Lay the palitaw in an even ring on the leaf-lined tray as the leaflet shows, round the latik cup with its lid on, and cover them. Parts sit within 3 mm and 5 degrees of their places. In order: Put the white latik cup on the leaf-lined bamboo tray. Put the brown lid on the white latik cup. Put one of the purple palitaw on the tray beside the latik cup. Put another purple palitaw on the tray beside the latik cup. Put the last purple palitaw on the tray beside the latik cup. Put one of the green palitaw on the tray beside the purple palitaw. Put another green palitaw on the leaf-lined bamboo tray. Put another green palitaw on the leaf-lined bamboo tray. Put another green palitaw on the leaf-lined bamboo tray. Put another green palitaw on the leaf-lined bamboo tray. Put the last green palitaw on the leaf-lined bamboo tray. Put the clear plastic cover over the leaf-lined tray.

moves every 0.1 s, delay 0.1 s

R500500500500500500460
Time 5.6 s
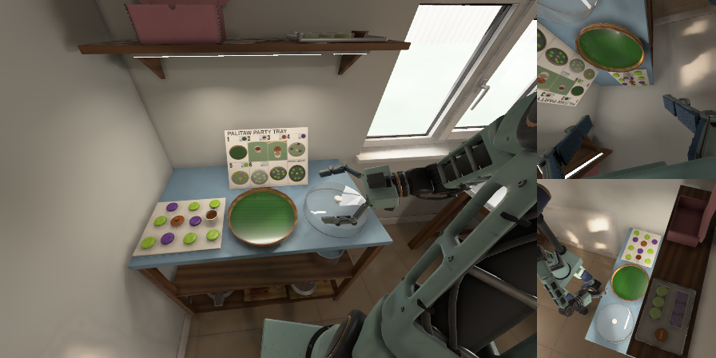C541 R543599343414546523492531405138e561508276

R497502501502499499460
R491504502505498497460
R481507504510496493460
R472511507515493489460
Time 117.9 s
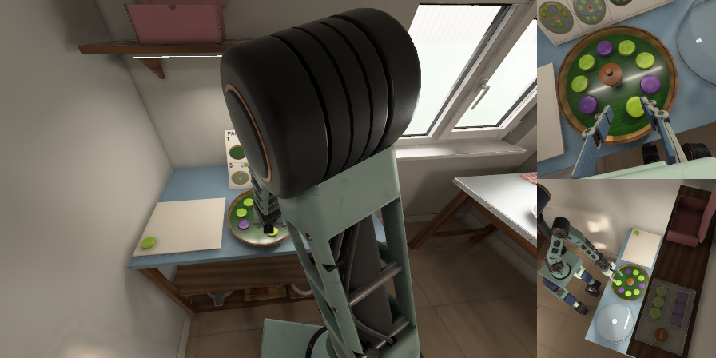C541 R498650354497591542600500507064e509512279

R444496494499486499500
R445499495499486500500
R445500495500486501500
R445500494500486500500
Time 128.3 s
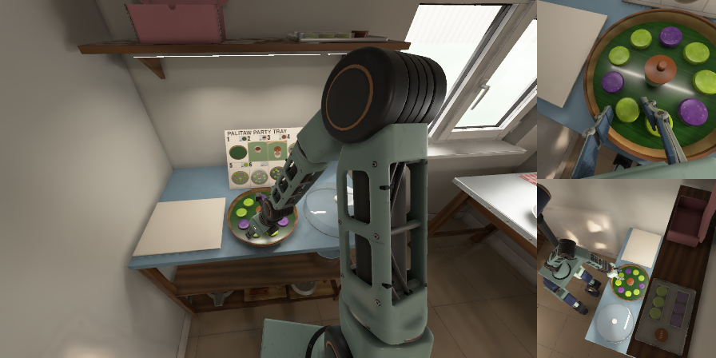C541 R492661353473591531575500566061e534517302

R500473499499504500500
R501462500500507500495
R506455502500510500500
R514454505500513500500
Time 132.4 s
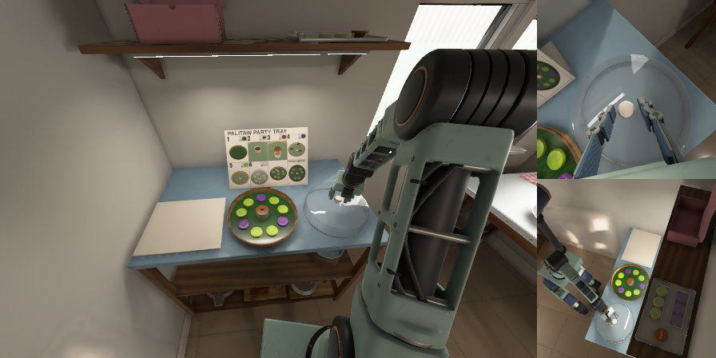C541 R581646384512592537595500468037e553517301

hold
hold
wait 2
R500493500500500500490
R499485500
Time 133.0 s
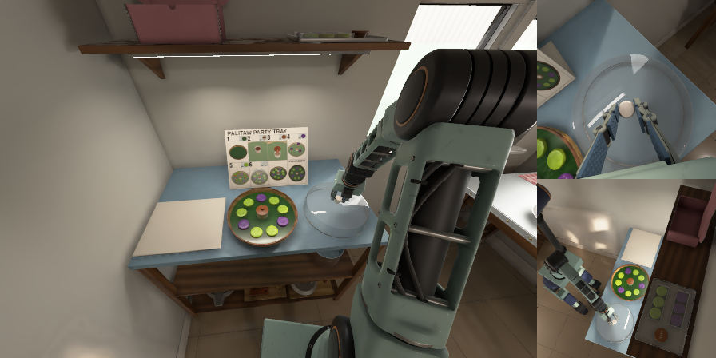C541 R581646384512592537595501468033e553517300

R498472500500498499500
R494463499500495499500
R481460498500492500500
R466465497500490500500
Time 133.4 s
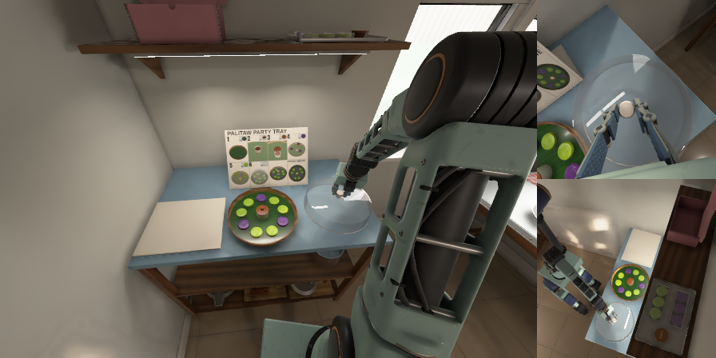C541 R579633383511592538596500473033e550511291

R454479496500490500500
R447492496500489500500
R445499496500489500500
R446499496500490500500
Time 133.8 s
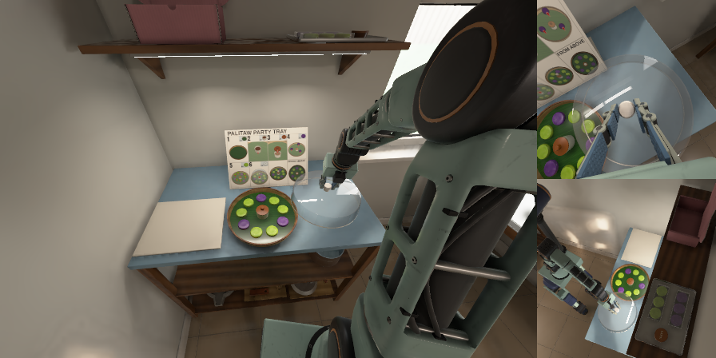C541 R558625382505592539599499488033e544508284

R445499495499489501500
R445500495499489501500
R445501495500489501500
R444500494500489500500
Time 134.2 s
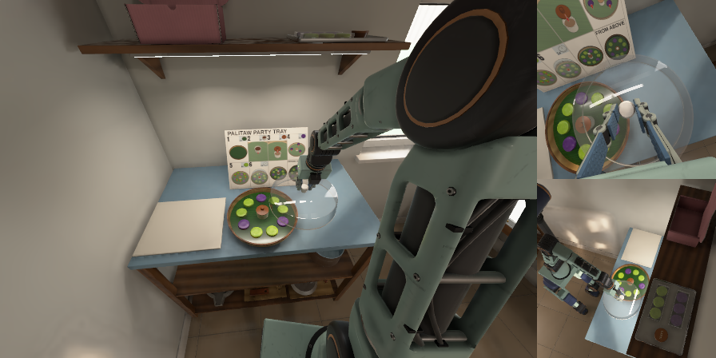C541 R534625380498592539600500505033e539508283

R446499494500489500500
R447500496500490501500
R447505496500490501500
R452510495500490500500
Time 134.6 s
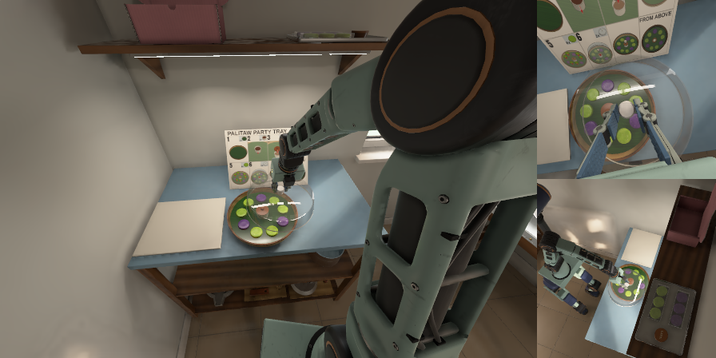C541 R510626378492592538598500520033e534508284

R467516497500492501500
R481522498500493501500
R492520499
R498514499
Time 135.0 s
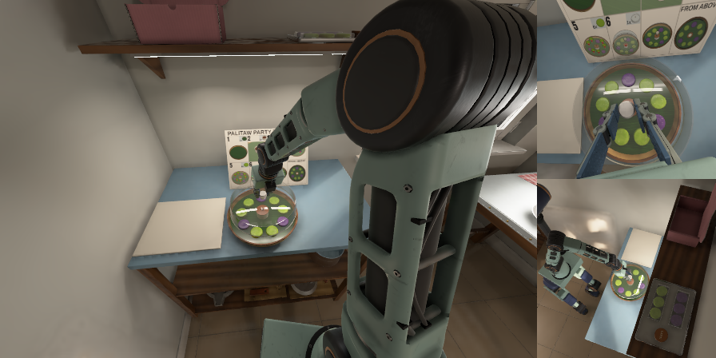C541 R497634377488592537595500532033e531511290

hold
R501501500
hold
hold
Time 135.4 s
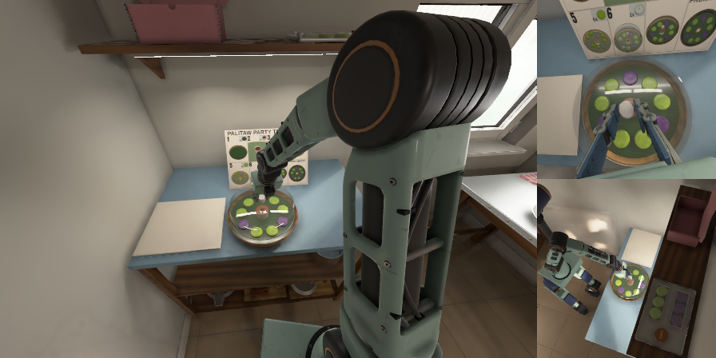C541 R497636377488592537595500532033e531512291

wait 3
R501503501
R502507501
R501512501
R501514500
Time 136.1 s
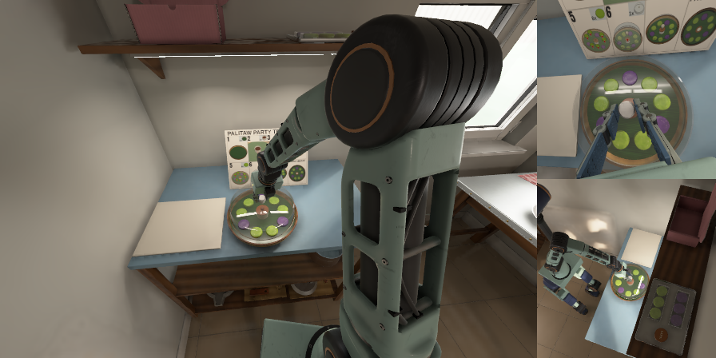C541 R498638377488592537595500532033e530513294

R500513500
R500510499
R500507500
R500504500
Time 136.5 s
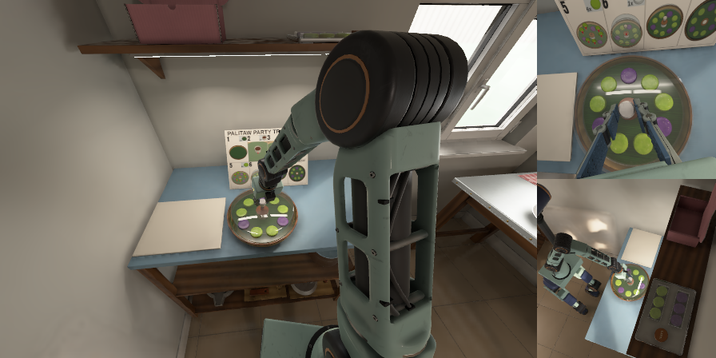C541 R498644377488592537595500532033e529514296

hold
hold
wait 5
R500500500500500500517
hold
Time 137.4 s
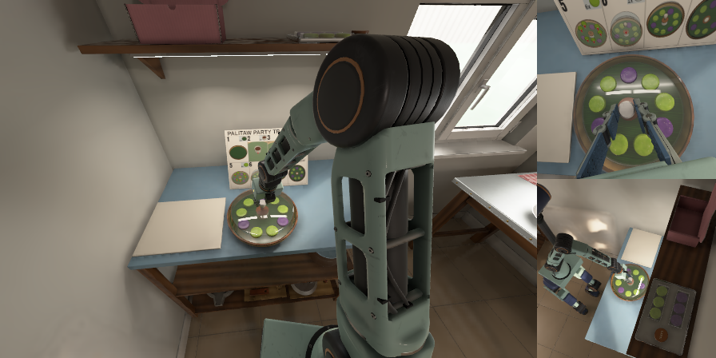C541 R498645377487592537595500532033e529515297

hold
hold
hold
hold
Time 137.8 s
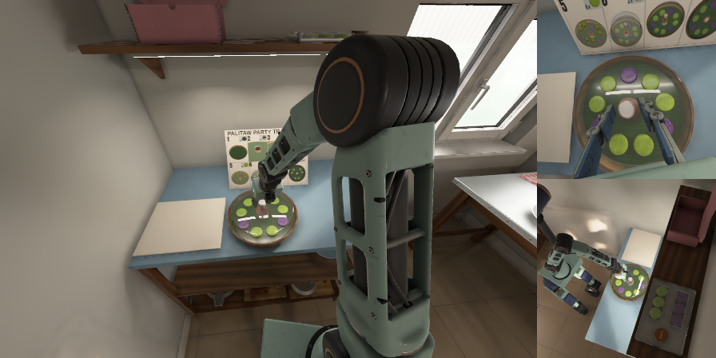C541 R498645377487592537595500532050e529515297

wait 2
R500496500
R500490499
R501482498
R502475496500500500540
R503470492500499500540
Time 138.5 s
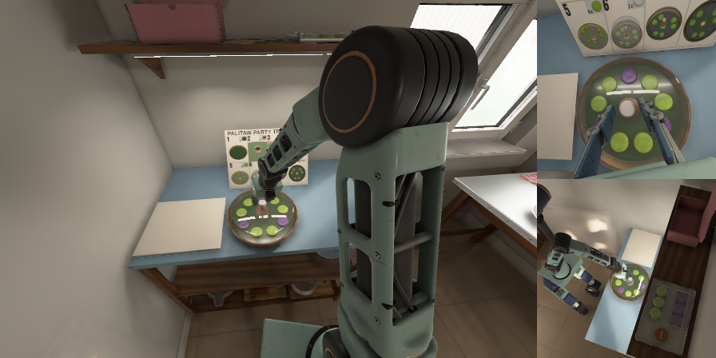C541 R498639377487592537595500532050e531512291

R504469488500499500540
R504474488500500500539
R503480489
R502487492
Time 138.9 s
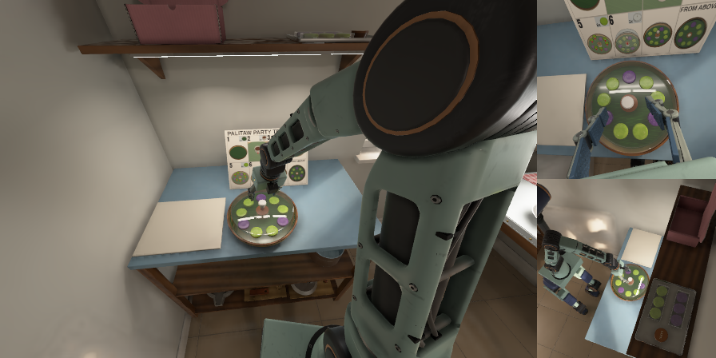C541 R500627372487592537595500532095e534507281

R502492495
R501497498
hold
hold
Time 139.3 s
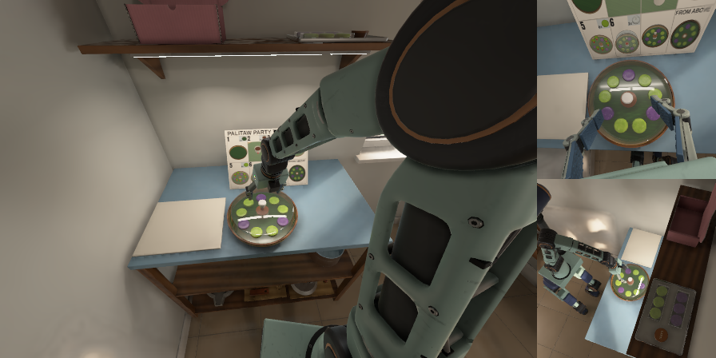C541 R500624370487592537595500532100e535506278

hold
hold
hold
hold
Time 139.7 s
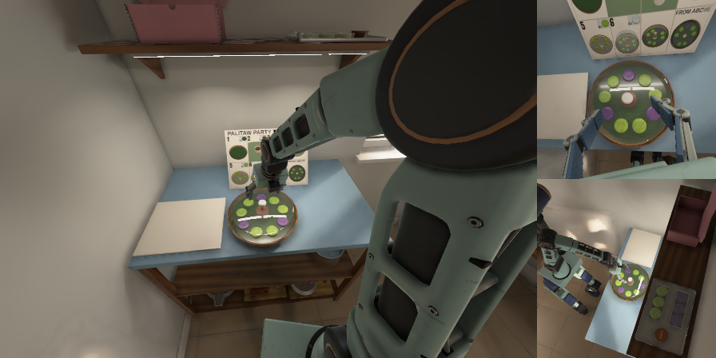C541 R500624370487592537595500532100e535506278

hold
hold
hold
hold
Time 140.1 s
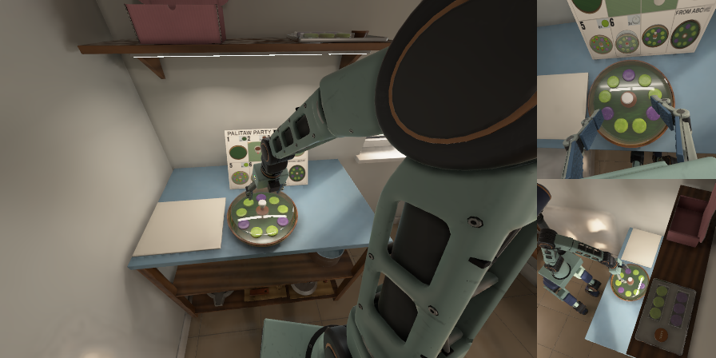C541 R500624370487592537595500532100e535506278

done
